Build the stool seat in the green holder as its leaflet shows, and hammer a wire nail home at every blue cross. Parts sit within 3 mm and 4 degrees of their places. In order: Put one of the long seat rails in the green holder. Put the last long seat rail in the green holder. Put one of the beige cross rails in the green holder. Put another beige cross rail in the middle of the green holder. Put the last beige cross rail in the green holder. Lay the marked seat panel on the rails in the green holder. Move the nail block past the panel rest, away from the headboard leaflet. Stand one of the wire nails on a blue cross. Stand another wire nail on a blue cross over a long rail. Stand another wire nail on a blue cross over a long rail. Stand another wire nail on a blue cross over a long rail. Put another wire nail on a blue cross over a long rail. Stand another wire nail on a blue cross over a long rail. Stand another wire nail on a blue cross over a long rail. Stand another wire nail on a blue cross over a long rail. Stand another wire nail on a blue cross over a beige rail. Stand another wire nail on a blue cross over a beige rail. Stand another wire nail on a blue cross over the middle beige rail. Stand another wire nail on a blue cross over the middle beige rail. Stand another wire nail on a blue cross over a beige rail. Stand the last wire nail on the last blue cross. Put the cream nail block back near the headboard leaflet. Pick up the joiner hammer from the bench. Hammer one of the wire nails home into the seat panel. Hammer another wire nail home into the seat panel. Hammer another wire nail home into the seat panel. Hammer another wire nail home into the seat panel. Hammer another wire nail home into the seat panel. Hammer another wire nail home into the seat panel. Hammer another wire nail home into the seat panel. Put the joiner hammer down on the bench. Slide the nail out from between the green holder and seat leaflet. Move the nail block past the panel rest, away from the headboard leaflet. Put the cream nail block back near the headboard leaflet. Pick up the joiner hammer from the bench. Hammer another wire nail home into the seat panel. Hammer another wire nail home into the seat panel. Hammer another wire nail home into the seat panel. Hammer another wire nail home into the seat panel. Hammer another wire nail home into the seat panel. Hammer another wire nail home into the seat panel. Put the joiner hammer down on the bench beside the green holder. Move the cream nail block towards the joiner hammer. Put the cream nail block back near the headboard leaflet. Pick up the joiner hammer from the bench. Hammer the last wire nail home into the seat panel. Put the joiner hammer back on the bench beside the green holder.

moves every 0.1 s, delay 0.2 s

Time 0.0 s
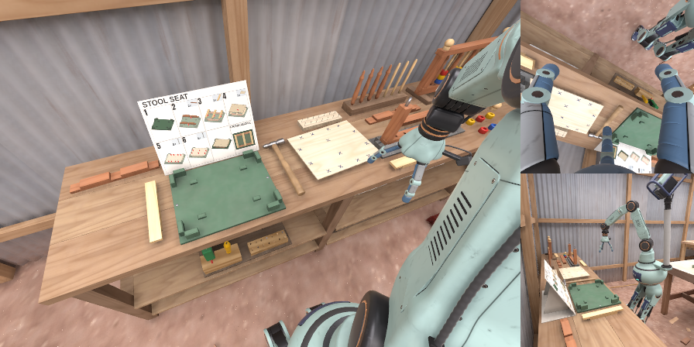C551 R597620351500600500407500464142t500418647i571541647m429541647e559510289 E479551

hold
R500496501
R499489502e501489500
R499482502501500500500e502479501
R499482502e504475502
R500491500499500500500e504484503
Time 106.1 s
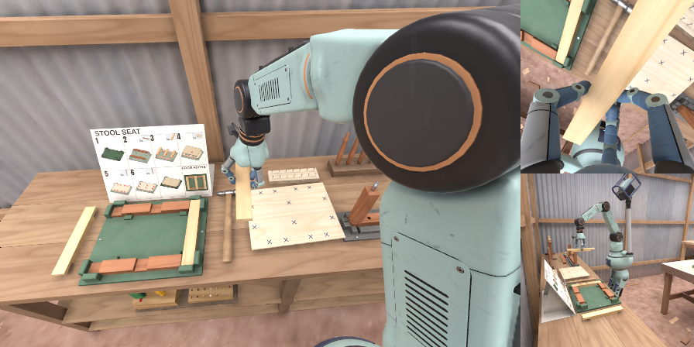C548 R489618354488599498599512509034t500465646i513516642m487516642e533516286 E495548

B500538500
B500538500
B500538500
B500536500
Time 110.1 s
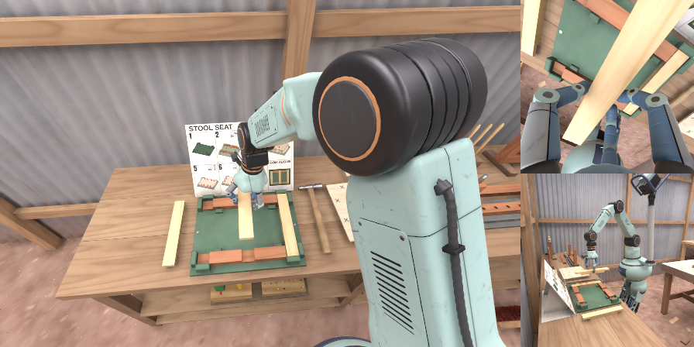C548 R489645354488599498599512510034t500465646i513516642m487516642e527526297 E495548

R501548500
R501538500
R500525500
R500512500
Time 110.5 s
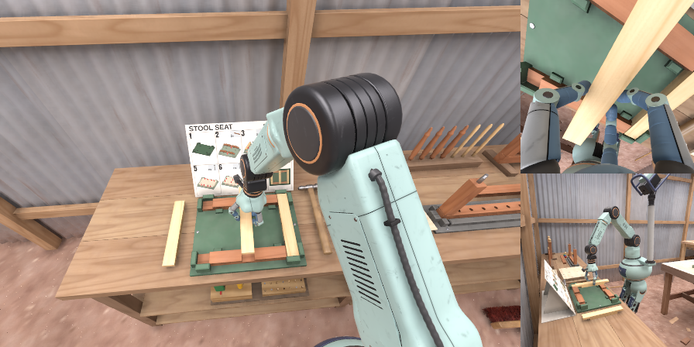C548 R489667353488599498599512510034t500465646i513516642m487516642e522538308 E495548

hold
R500500499
hold
hold
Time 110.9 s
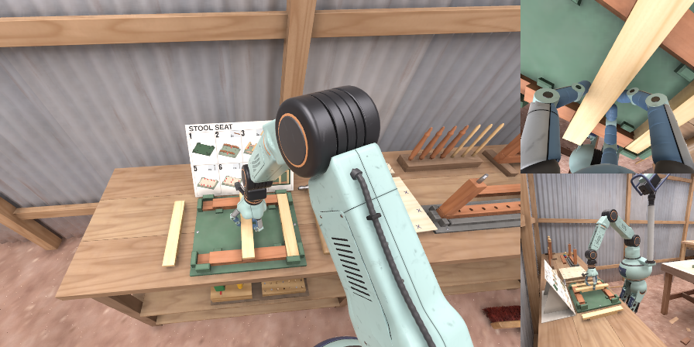C548 R489676354488599499599512510034t500465646i513516642m487516642e521542311 E495548

hold
R500501501
R500502503499500500500
R500503504
R500504503499501500500
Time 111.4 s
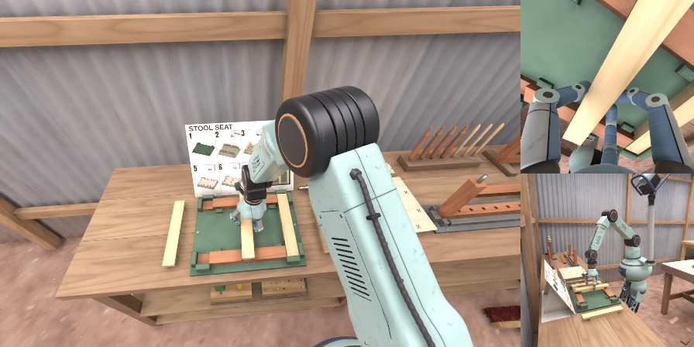C548 R489677354488599499599512510034t500465646i513516642m487516642e520542311 E495548

R500505502
R500505500
R500505500
R500506500
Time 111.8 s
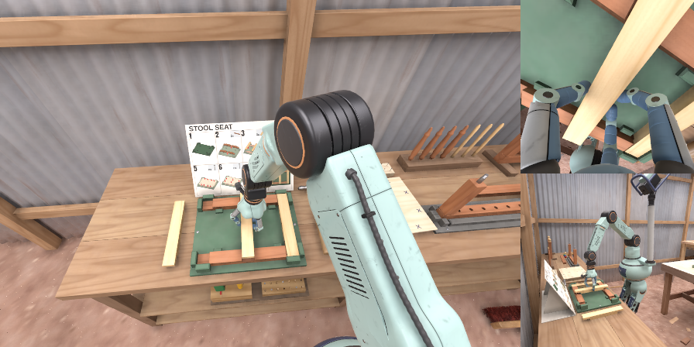C548 R489679355488599497599512509034t500465646i513516642m487516642e520545313 E495548

R500506500
R500505500
R500505500
R500505500
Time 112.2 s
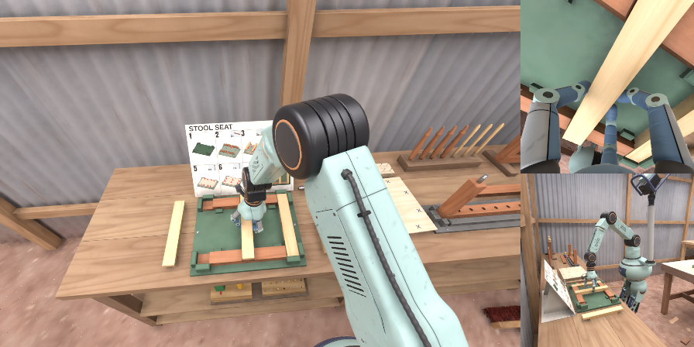C548 R489681355488599497599512509034t500465646i513516642m487516642e520547314 E495548

R500506500
R500506500
R500505500
R500505500
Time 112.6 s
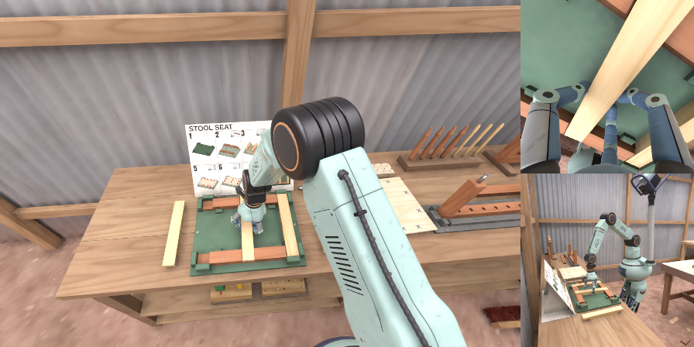C548 R489684355488599498599512509033t500465646i512515642m488516641e519548315 E495548

R500505500
R501506500
R500499500i494487495m505487496
hold
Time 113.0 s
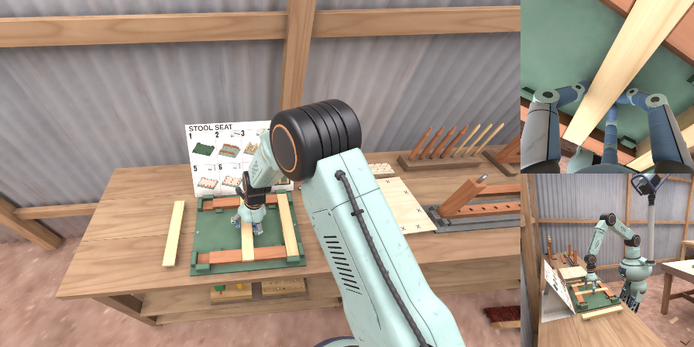C548 R489685355488599498599512509033t500465646i511515641m489516641e519550316 E495548

R500500500t500522492i494487494m506487495
hold
hold
hold
hold
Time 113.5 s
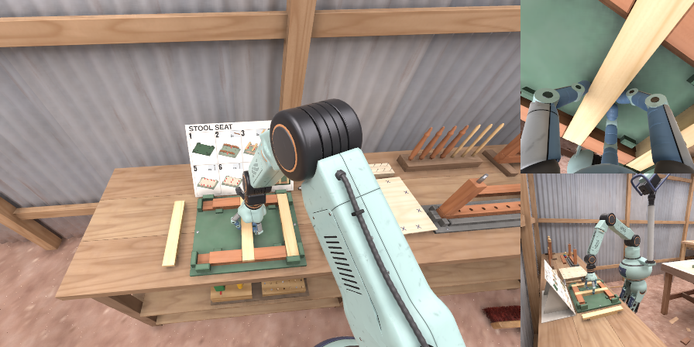C548 R489685355488599498599512509033t500465646i511516641m489516641e519549315 E495548

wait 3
Rt500517494i495490496m504491496
R500499500t500506499i498497499m501497499
Rt500499500i501501500m499501500
Rt500497500i503501500m497501500
Rt500495500i505502501m496502501
Rt500490500i519507504m481507504
Rt500492500i521505504m479505504
Rt500499500i517503504m482503504
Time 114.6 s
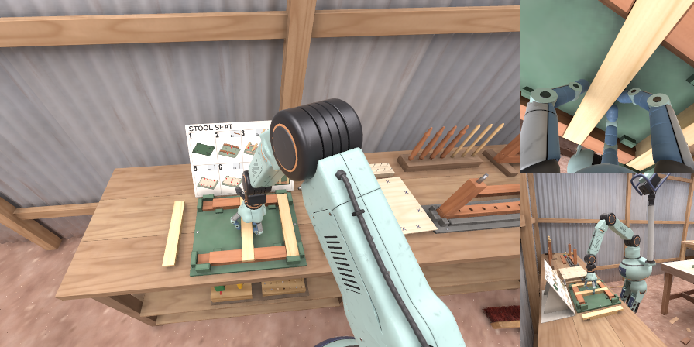C548 R489685355488599498599512509040t500461646i514518642m486518642e519549315 E495548

Rt500503500i509500502m490500502
Ri504499501
R500499500
R500490500i502500500
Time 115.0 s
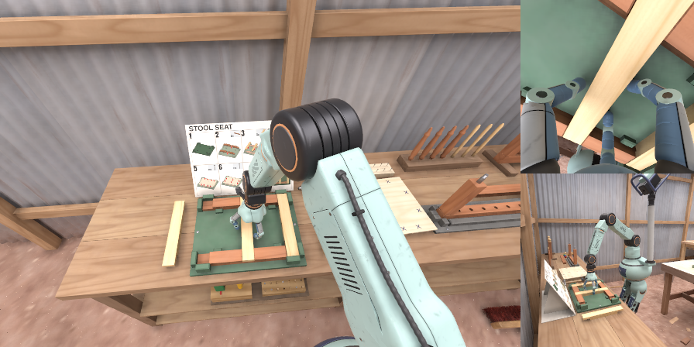C548 R489685355488599498599512509066t500457647i533521646m466521646e519549315 E495548

R500479500t500499500i503501500m498500500
R500467499
R498461499
R484463500500500499500
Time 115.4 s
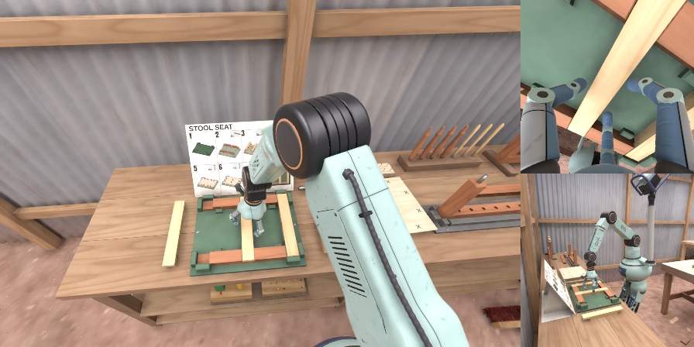C548 R489678355488599498599512509068t500458647i536521646m464521646e520546313 E495548

R467470500500500498500
R452484499500500497500
R444495498500500497500
R440500498500500497500
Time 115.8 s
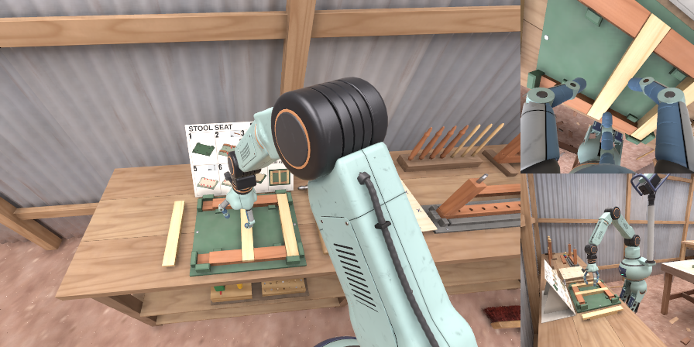C548 R479664354490599498599510509069t500457646i537521646m463521646e519538306 E495548

R441500499501500497500
R440501499501500497500
R441501498501500498500
R441503498501500498500
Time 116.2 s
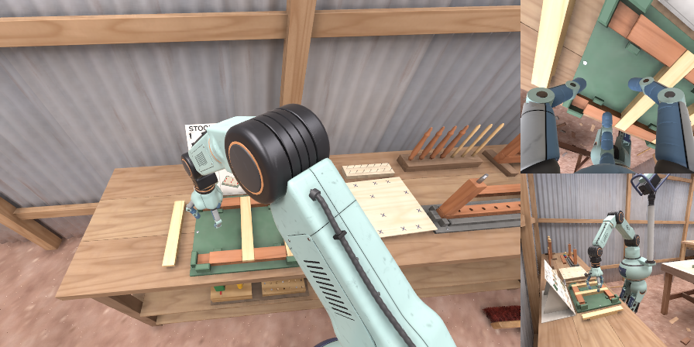C548 R453663353495600499599505509069t500457646i537521646m463521646e505545304 E495548

R445506498501500498500
R458517499501500498500
R472527500
R486527500
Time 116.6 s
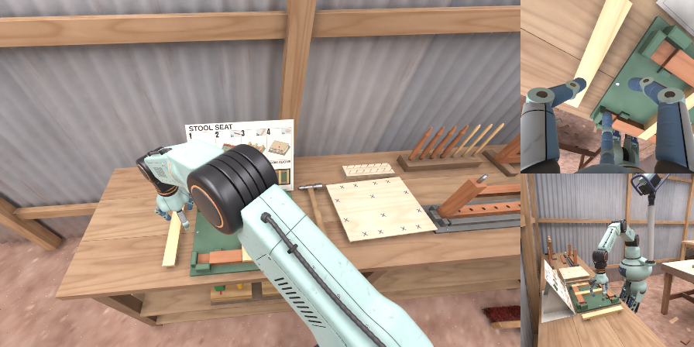C548 R429665352500600500600500509069t500457646i537521646m463521646e490561303 E495548

R495520500
R500511500
hold
hold
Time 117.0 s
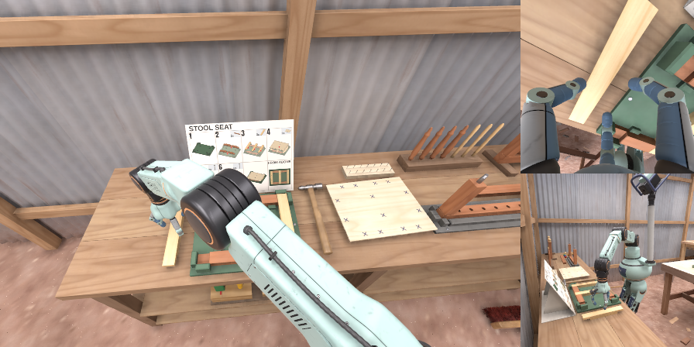C548 R424676352500600500600500509069t500457646i537521646m463521646e484575303 E495548

hold
hold
R499510498
R498519497
R498522498
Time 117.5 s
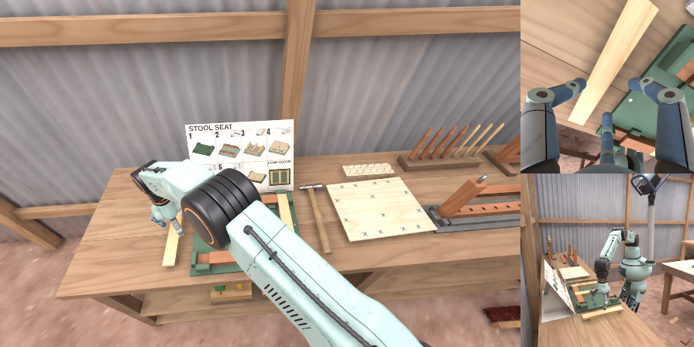C548 R424676352500600500600500509069t500457646i537521646m463521646e484575303 E495548

R498519499
R499518499
R500516500
R500510500
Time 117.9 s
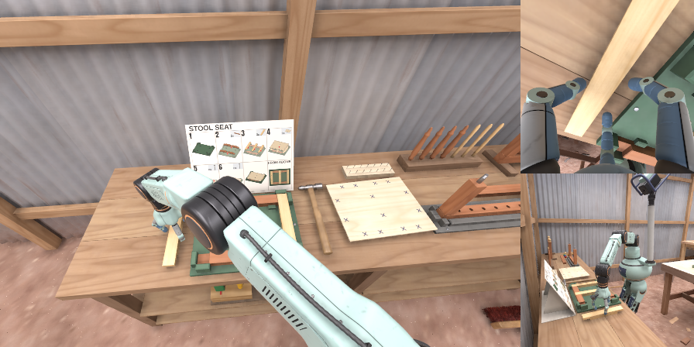C548 R423684351500600500600500509069t500457646i537521646m463521646e483581303 E495548

hold
hold
hold
Rt500505500i496498500m504498500
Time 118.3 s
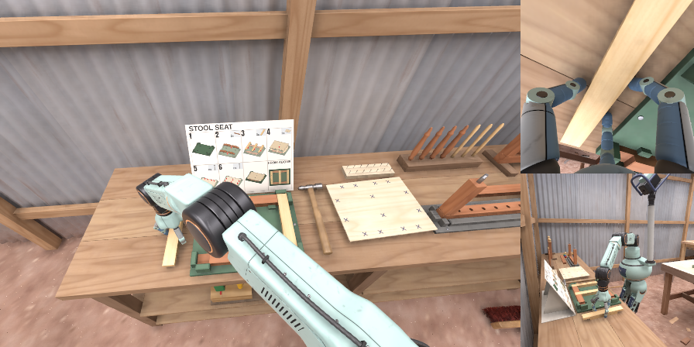C548 R423689351500600500600500509069t500457646i537521646m463521646e482584303 E495548

hold
Rt500505500m504498500
Rt500501500i496498500m504498500
Ri499499500m501500500
Rt500507498i492495498m507496498
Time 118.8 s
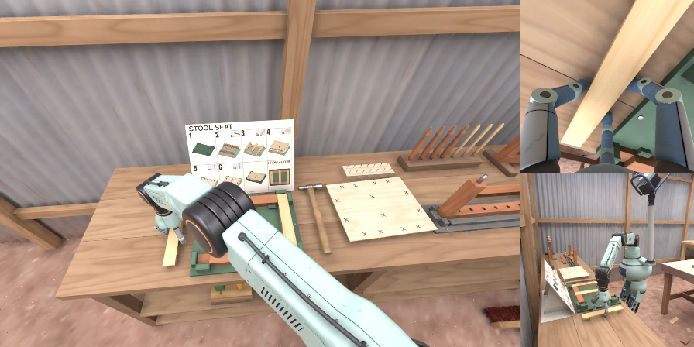C548 R423689351500600500600500509062t500462647i534520646m467519646e483584303 E495548

Rt500515496i483490494m517490494
Rt500523493i474485489m526485489
Rt500518494i483489493m518488492
Rt500516496i494491498m506490498
Rt500514497i505492502m495492502
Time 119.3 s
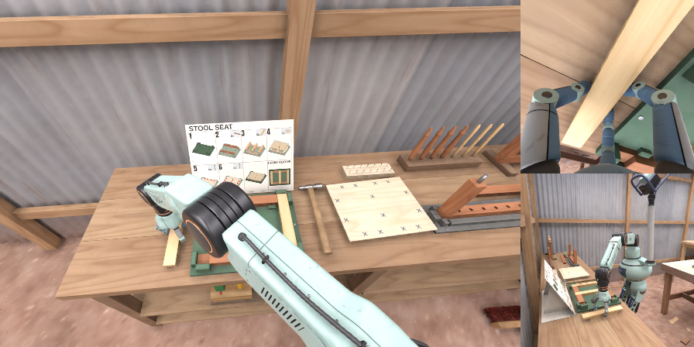C548 R423689351500600500600500509047t500465646i525516644m476517644e483584303 E495548

Rt500511498i510493503m490493503
Rt500515496i505489500m495488500
Rt500514496i504490499m496489499
Rt500523491i493485494m506484494
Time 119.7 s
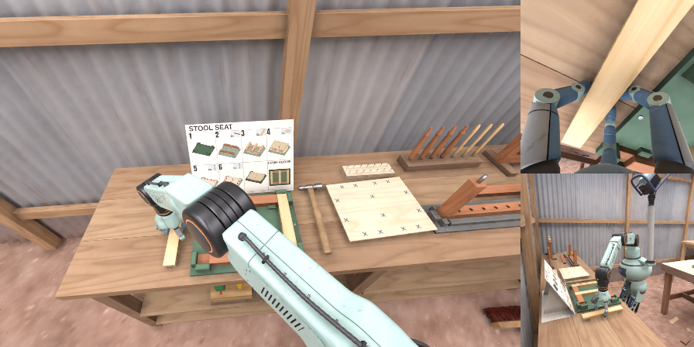C548 R423689351500600500600500509040t500465647i519516644m482516644e483584303 E495548

Rt500528489i489482492m511482492
Rt500529488m511482492
Rt500526490m510482492
Ri491482493m509481493
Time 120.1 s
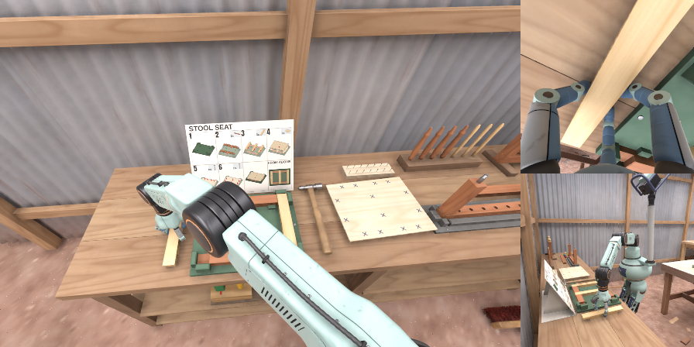C548 R423689351500600500600500509040t500465647i520514644m481514644e483584303 E495548

hold
Ri492482493m508481493
hold
Ri493482493m507481493
R500496500
R500487500i494481493m505480493
R500475500
R500464500t500527489i495481494
R507460500i496481494m504481494
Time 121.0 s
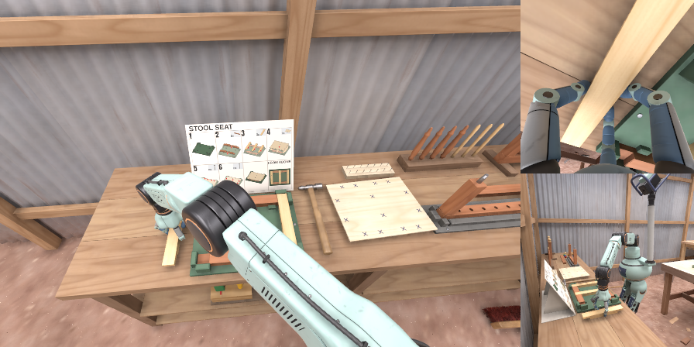C548 R423686351500600500600500509040t500464647i520514644m481514644e483582303 E495548

R519462500
R534473500
R547487500500500501500
R551501500499499502500
